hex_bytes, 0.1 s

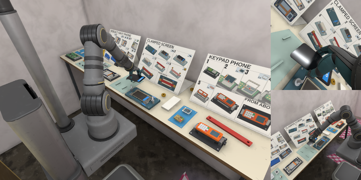R -55 586 942, -3 100 1, 70 1 71, 57, tips 12 6 105, 20 79 105, 5 72 105. Base. Camera 680, -5 59 81, 100 9 0

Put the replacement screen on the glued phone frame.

72278980480B8118107BC800800800800800800800800800800800800
